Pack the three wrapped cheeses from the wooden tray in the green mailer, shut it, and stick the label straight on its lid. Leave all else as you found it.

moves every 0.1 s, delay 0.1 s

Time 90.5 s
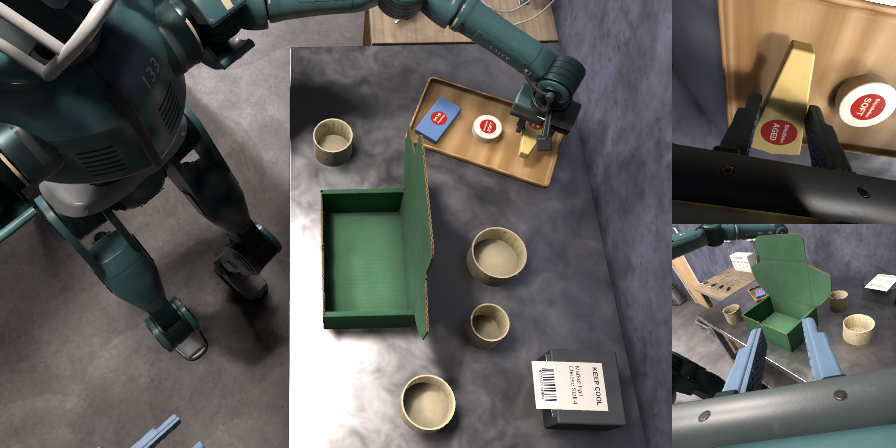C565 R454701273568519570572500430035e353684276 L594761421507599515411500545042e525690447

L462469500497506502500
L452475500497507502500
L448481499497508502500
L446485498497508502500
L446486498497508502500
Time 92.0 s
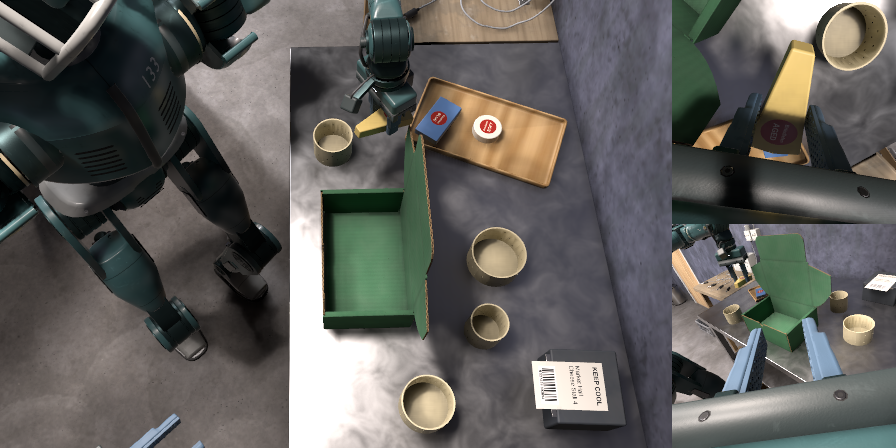C565 R454700273568519570572500430035e353684276 L515740408503600503452499588042e511688481

L468512456501517499500e529480452
L475512452501517498500e529482443
L486508448500515497500e524484438
L493506444500513497500e519486437
L499503443500512497500e512489437
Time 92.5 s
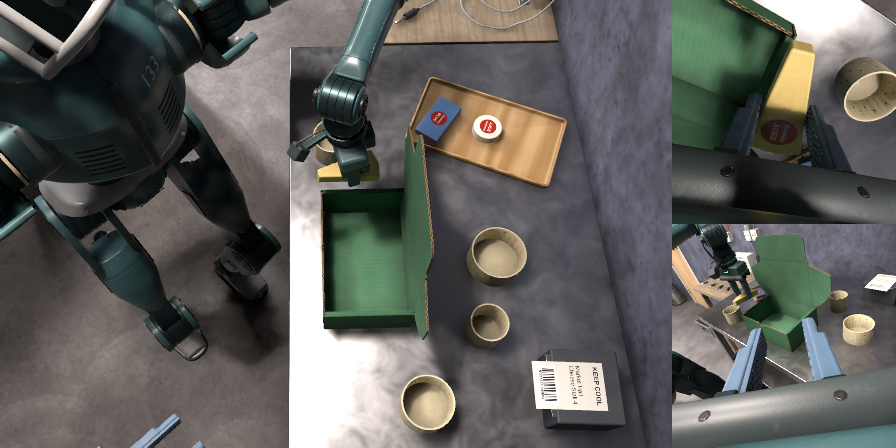C565 R454701273569519570572500430035e353684276 L504745383509600503479499598042e523679451

L503501444499511496500e506492442
L507499447499509496500e502494449
L508499452499508496500
L508502461499507497500
L506504472499506498500
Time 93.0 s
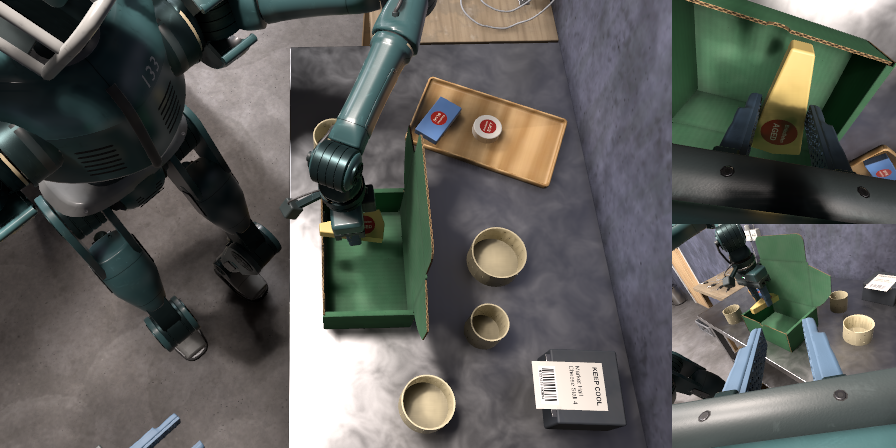C565 R454701273569519570572500430035e353684276 L506746357516599501496500600042e524676425

L504503486
L501501496500501499500
hold
L500499500
hold
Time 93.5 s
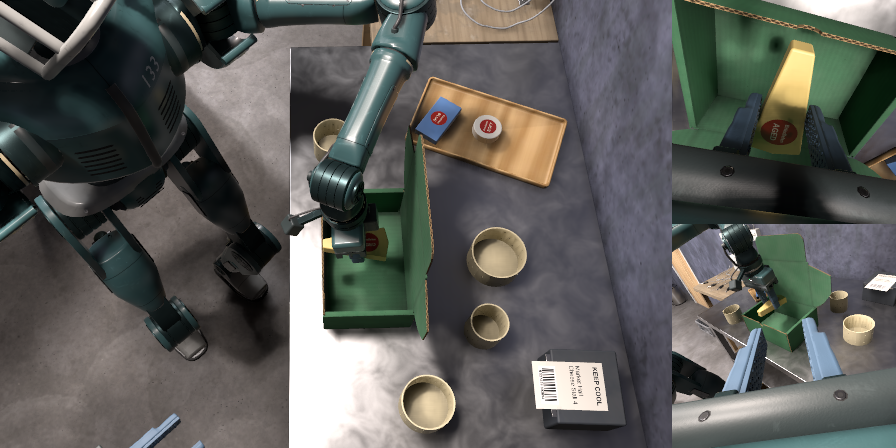C565 R454701273568519570572500430035e353684276 L507746354517598500499500600042e524677422

hold
L505509501
L509519503
L509530503
L506535502
L504536500
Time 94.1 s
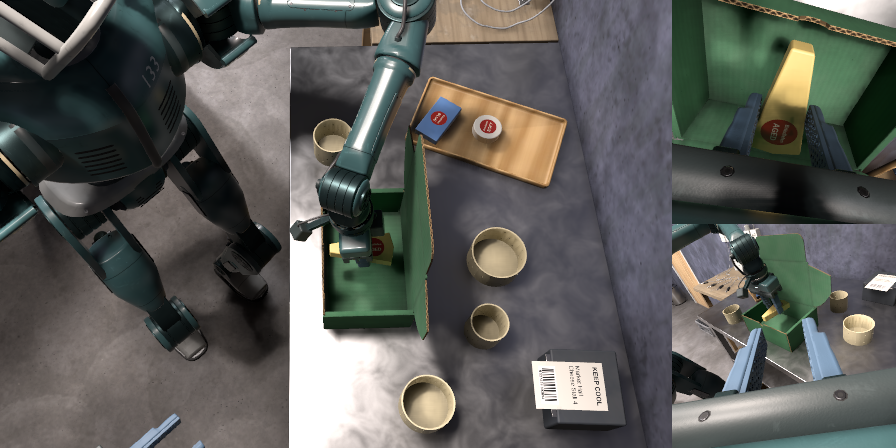C565 R454701273568519570572500430035e353684276 L511758354517599500498500600042e525683422

L503533500
L501528500e500510495
L500523500
L500517500
L500513500500500500508
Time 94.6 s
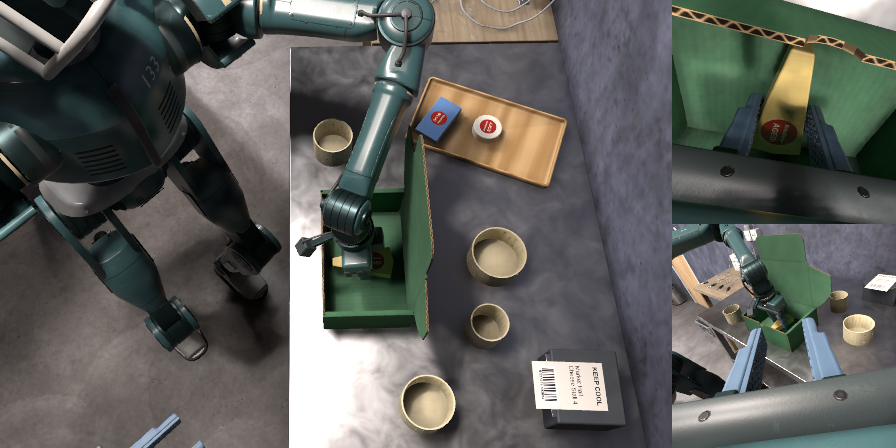C565 R454701273568519570572500430035e353684276 L511772354517598500498500600042e525689420

L500508500
hold
hold
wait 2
L500488500
L500474500
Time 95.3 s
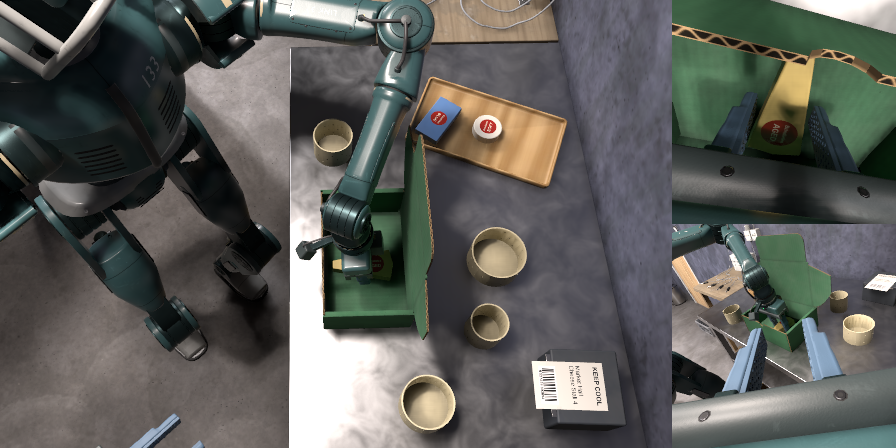C565 R454701273568519570572500430035e353684276 L511774355517599501498500600050e525689420

L499461500
L497456502500499500526
L496454509500497501500
L495457520500494502500
L496469535499491502500e500486538
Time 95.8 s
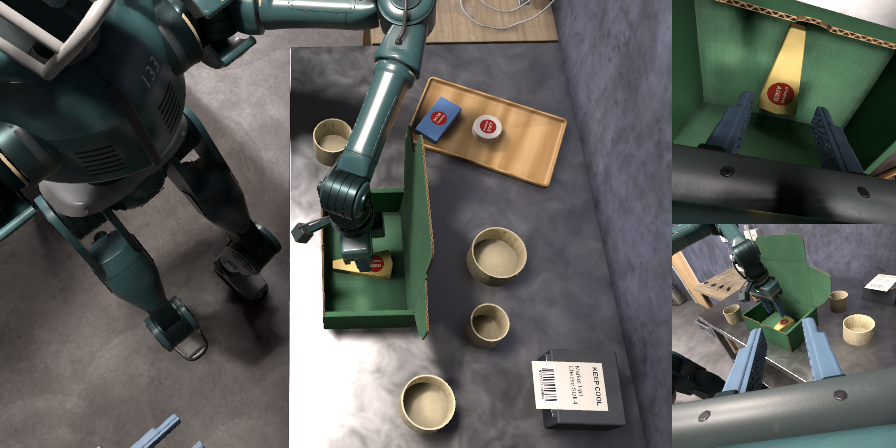C565 R454701273568519570572500430035e353684276 L510752357517599500496500600064e525679427

L497481547499488503500e498492547
L498489553499487504500
L499491554499488504500
L501492554499488504500
L503492554499488504500
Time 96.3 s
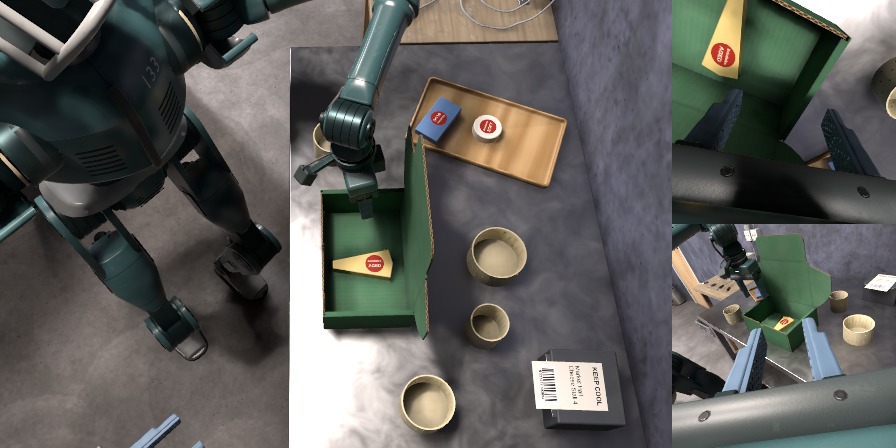C565 R454700273568519570572500430035e353684276 L509743382511599501475502597076e522680457

L505493554499488504500
L508494553499487504500
L511495553499487504500
L516497552499486504500
L524501548500485503500
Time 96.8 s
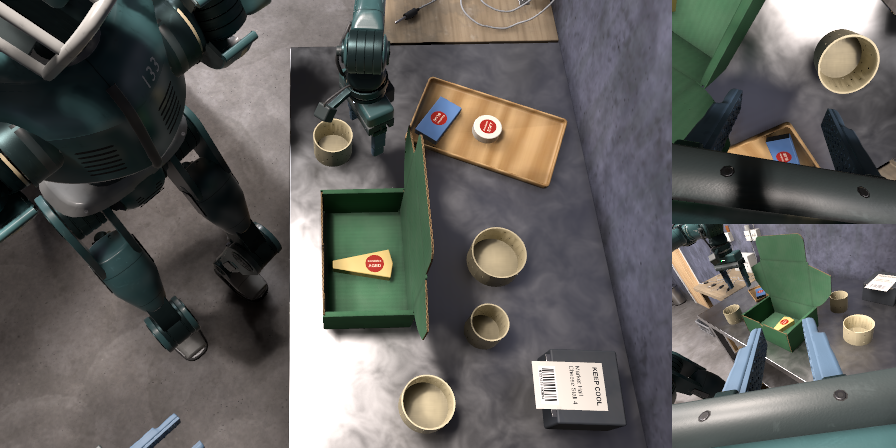C565 R454701273568519570572500430035e353684276 L513739410503600499453502588076e505692488

L532507543500484502500
L540512535501484501500
L544516527501485500500e493506504
L547519520501487500500
L548521515501488500500
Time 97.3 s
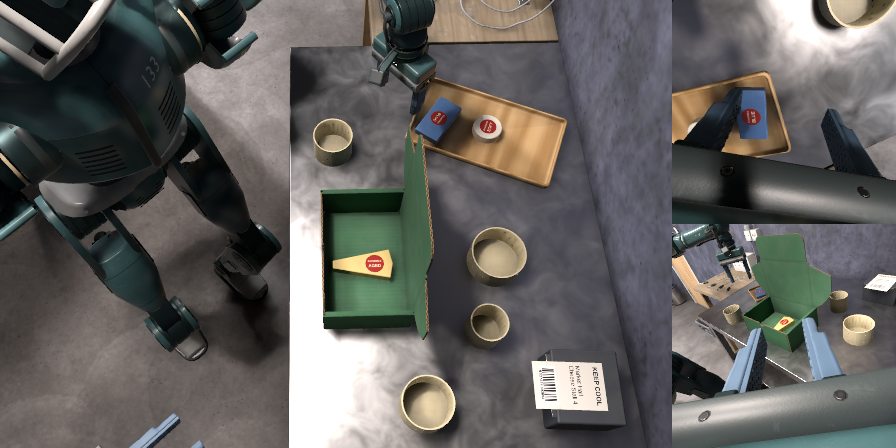C565 R454700273569519570572500430035e353684276 L532745429500600499431501572076e497696495

L545524511501490500500
L539524507500492499500
L528523504500494499500
L517520502500495500500
L508513501
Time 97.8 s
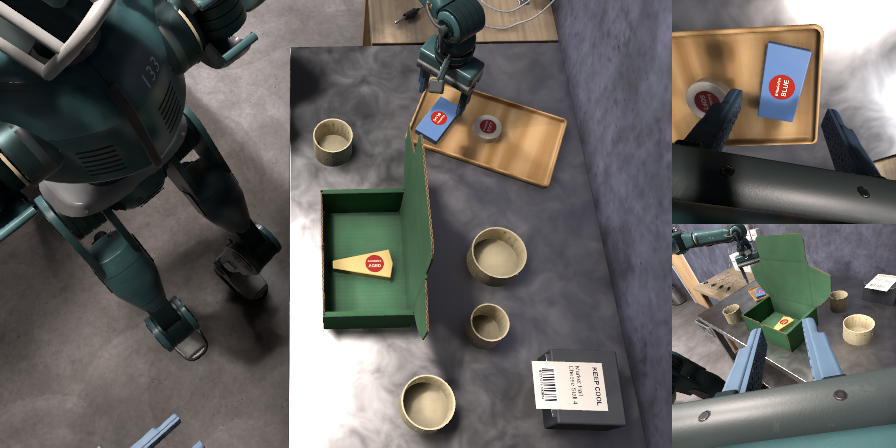C565 R454701273569519570572500430035e353684276 L551756433500600500420500560076e503693490

hold
hold
hold
hold
L498510500500500500492
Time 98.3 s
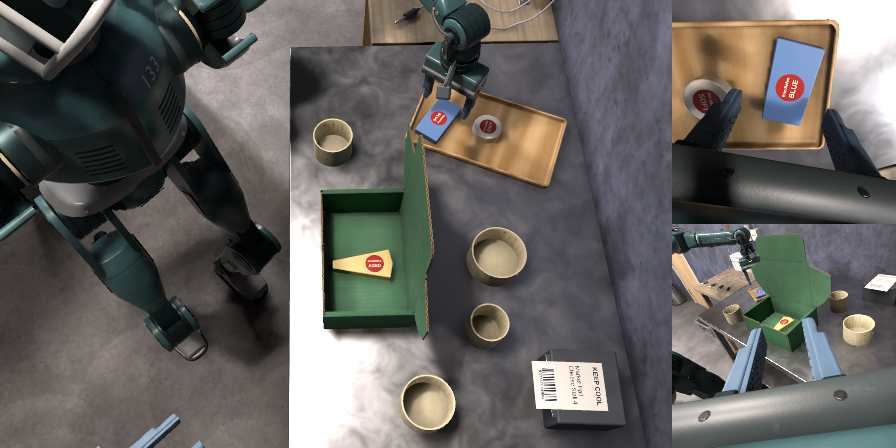C565 R454701273568519570572500430035e353684276 L552759433500600500419500559076e503693489

L497521500
L497527501
L498526501
L498523500
L499518500500500499481
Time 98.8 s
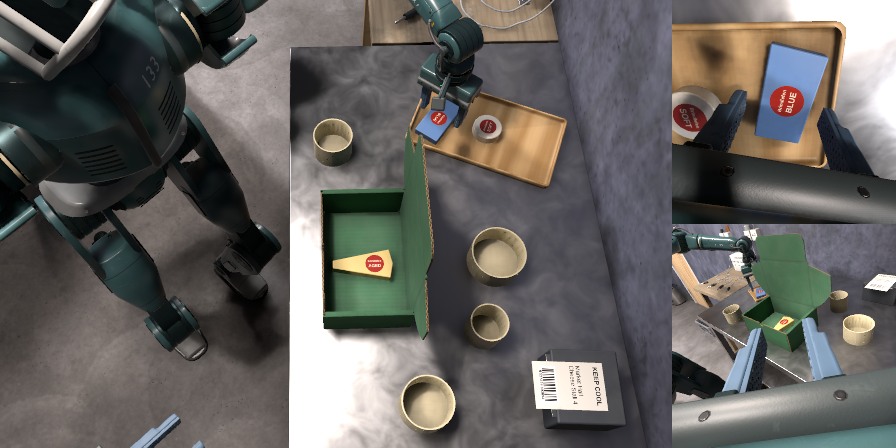C565 R454701273568519570572500430035e353684276 L551770433499600500419499559068e505693488

L499511501
L497505502
hold
hold
hold
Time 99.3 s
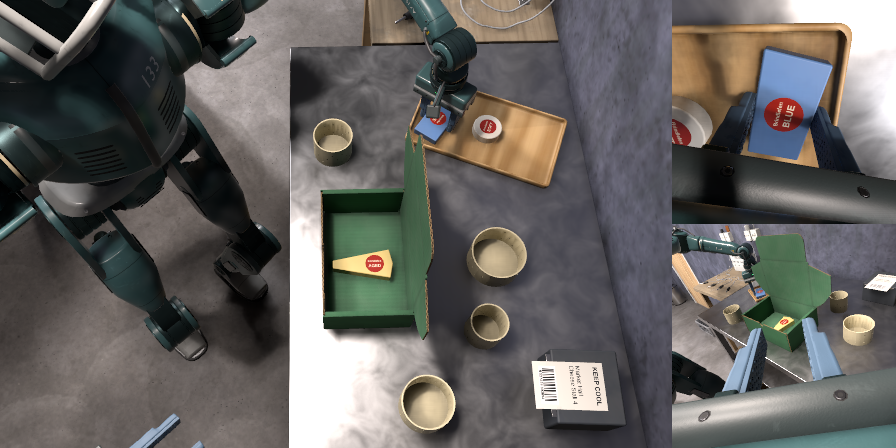C565 R454701273568519570572500430035e353684276 L550774434500600500419500559052e505693488

L499489501
L498476500
L494466497499502501500
L486463493498503501500
L474463486496504502500e487506510
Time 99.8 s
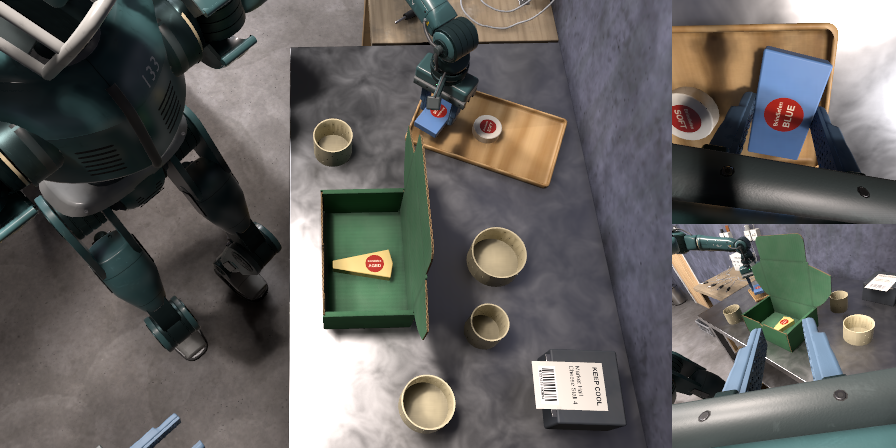C565 R454701273568519570572500430035e353684276 L548763433500600499420500560052e501694491

L464465481495506502500e488508510
L458468478495508502500e491508506
L456470476496509503500e495503505
L456472474497512502500
L456476471498515501500
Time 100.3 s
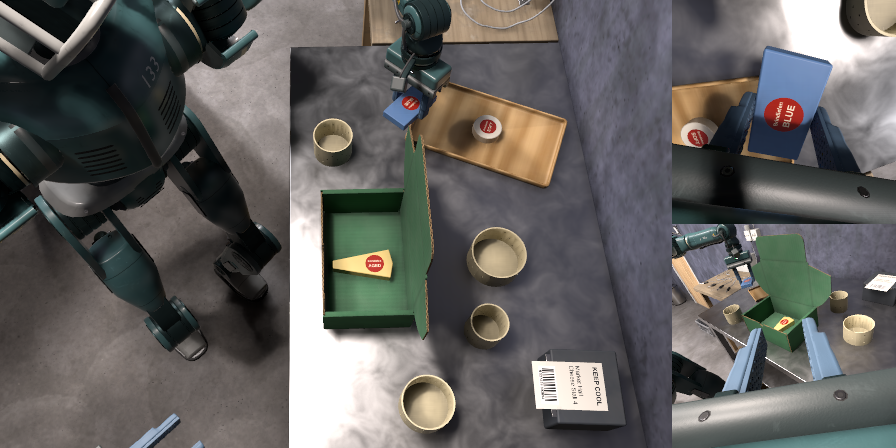C565 R454700273568519570572500430035e353684276 L528746423496600491429503570052e498696494

L458481466500518500500
L462487460501521499500
L469497454502523499500
L477504449502524498500
L486508446502523498500e537473440
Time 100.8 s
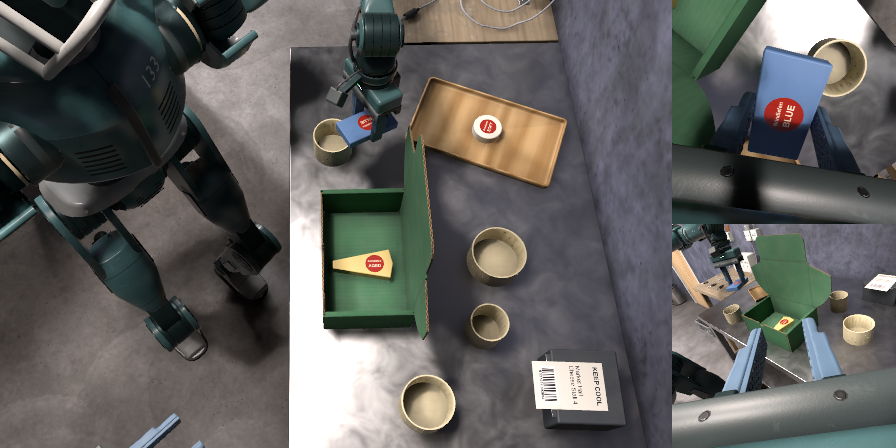C565 R454701273568519570572500430035e353684276 L509739403495600495459503591052e513686477

L494509444502521498500e531474435
R500500500 L501509446501518497500
L504510452501516497500
L505512464501513498500
L505514476500509498500
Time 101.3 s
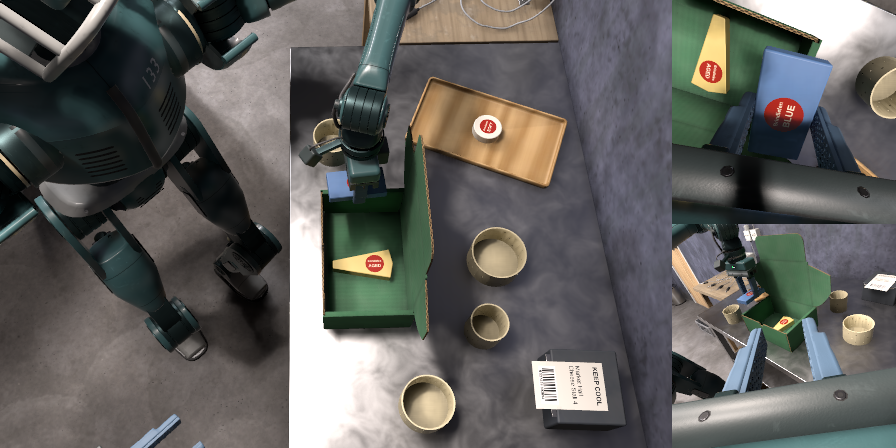C565 R454700273569519570572500430035e353684276 L507744376499600500492500600052e524678447

L503510488
hold
L500500499500500500500
L500499500
L501501500
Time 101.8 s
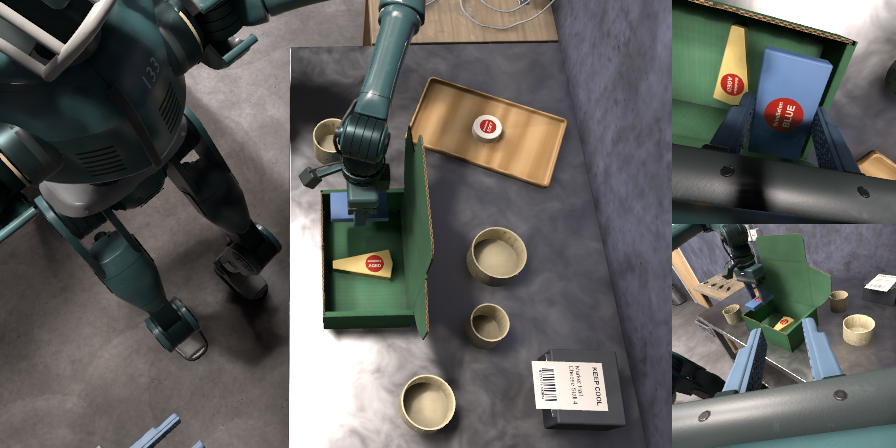C565 R454700273568519570572500430035e353684276 L508747372500600500498500600052e525679444

L504509500
L506520500
L506530500
L505535500
L503535500
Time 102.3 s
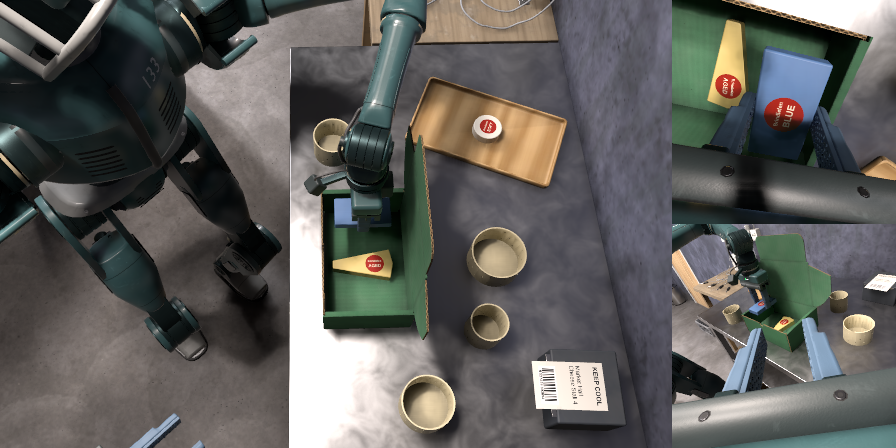C565 R454701273568519570572500430035e353684276 L510757372500600500498500600052e525684442

L502532500e502509494
L501528500
L501523499
L500518500
L500513500500501500510
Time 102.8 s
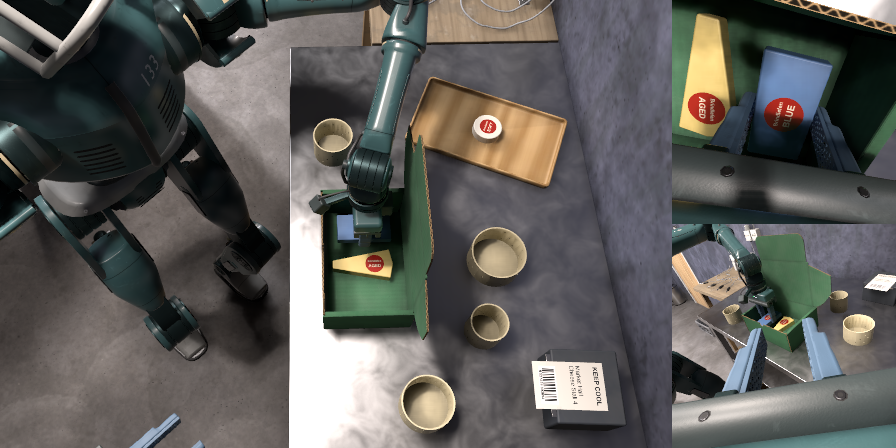C565 R454701273568519570572500430035e353683276 L511772372500600500498500600052e526689439

L500507500500500500508
L500503500500500500500
hold
hold
hold
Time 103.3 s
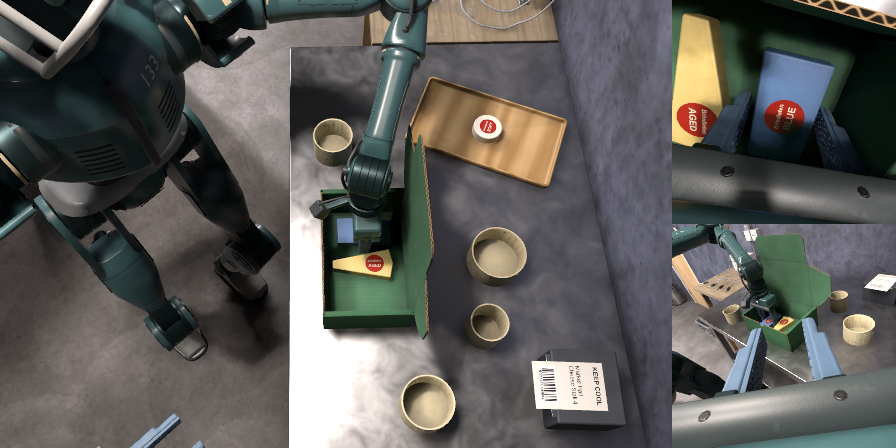C565 R454701273568519570572500430035e353683276 L511775372500600500498500600060e526690439

L499487500
L499474500
L499462500
L498456502500500500522
L498454509
